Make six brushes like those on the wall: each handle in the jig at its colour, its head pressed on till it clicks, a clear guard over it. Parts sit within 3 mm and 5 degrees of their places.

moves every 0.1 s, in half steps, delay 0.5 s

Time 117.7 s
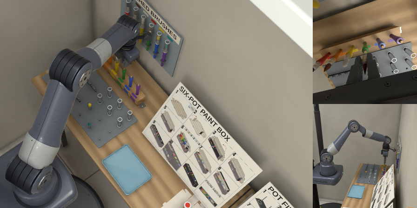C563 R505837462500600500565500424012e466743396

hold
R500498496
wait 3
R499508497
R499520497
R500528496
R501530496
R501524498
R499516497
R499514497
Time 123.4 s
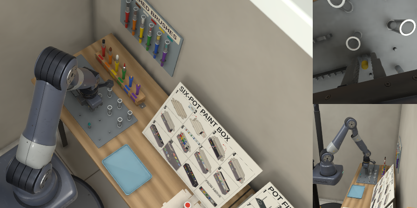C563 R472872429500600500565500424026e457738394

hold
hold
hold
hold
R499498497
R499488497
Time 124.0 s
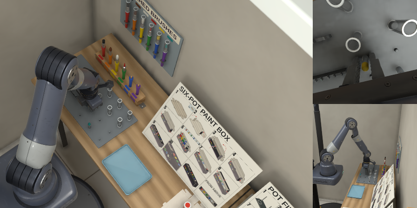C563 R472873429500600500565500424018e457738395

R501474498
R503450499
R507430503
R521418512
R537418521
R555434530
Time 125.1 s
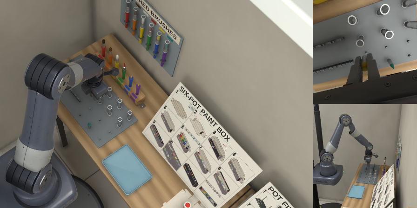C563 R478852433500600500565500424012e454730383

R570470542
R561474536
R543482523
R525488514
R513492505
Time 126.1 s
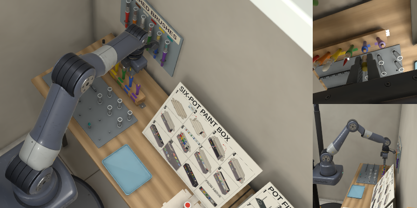C563 R512837454500600500565500424012e468740391

hold
hold
R497498497
hold
hold
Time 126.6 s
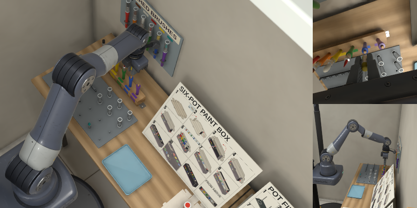C563 R512837454500600500565500424012e469741392

hold
hold
hold
hold
R501510498
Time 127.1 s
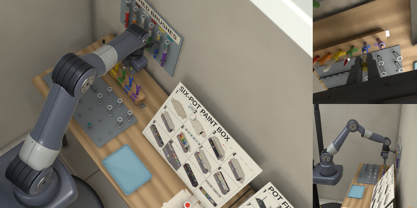C563 R512837454500600500565500424012e469740391

R501520498
R501528498
R499530497
R499524497
R501516498
R501514498
R499514497
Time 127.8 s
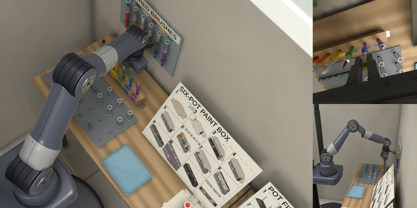C563 R512839454500600500565500424012e469741392

R499516497
R499518497
R499516497
hold
hold
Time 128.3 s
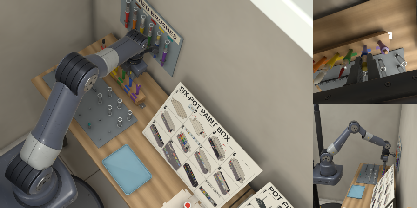C563 R512845454500600500565500424012e471743394

R499506497
R499500497499500502514
hold
R499498497
hold
R497496497
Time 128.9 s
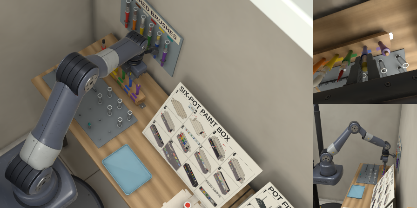C563 R512847454500600500565500424012e471744395

R491496490
R478494479
R460496459
R445500442
R438510431
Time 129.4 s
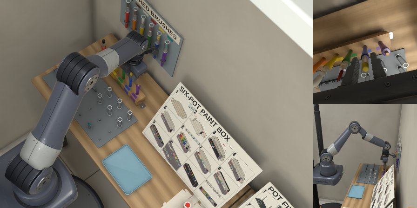C563 R512847454499600500564500424026e471744395

R436520422
R435524419500500500500
R435524419
R436524420
R438524421
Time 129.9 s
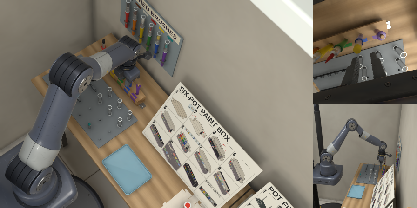C563 R504846446499600500565500424026e466738389

R441522426
R448520435
R464514454
R478508472
R489504485
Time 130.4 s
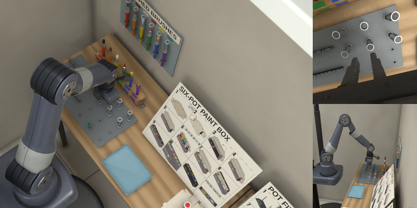C563 R486853424500600500565500424026e457729379

R494502493
hold
R501500498
hold
hold
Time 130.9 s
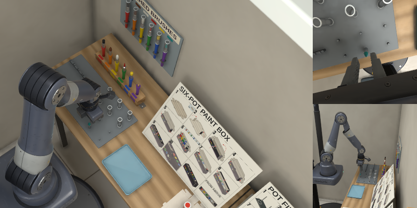C563 R474857409500600500565500424026e453725373

hold
hold
hold
R500500500
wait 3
R501508498
R501520498
R501538498
R501550498
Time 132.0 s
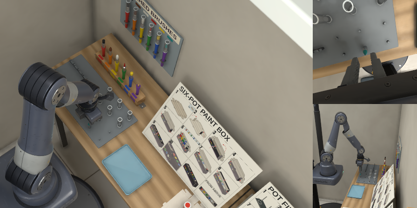C563 R473858409499600500565500424026e453725373

R501550498
R500540500
R500528500
R500516500
R501508498
hold
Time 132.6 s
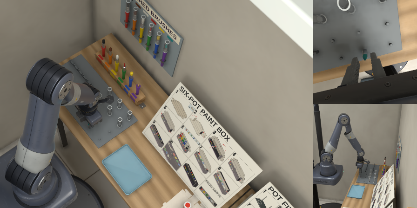C563 R473866409499600500565500424026e457729380

hold
R501498498500500500474
hold
hold
hold
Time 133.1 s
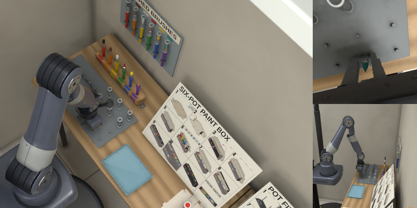C563 R473873409499600500565500424026e460734386

R498498499
R498486499
R501468498
R506438502
R512416507
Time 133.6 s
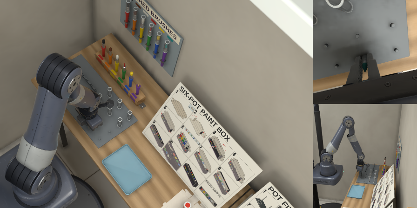C563 R473873409499600500565500424013e460734386

R532414523
R553424540
R570444552
R578460560
R583468564
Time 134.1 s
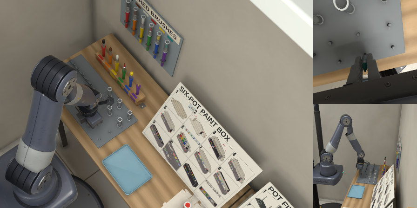C563 R474865409499600500565500424012e457729380

R584470565
R583472562
R583470562
R578472560
R569474554
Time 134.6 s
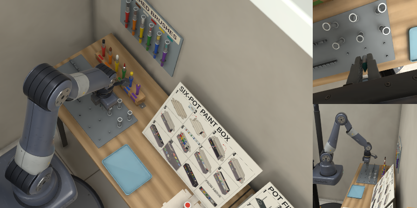C563 R488847421499600499564500424012e456727374

R550482538
R528488522
R514492509
R506496502
hold
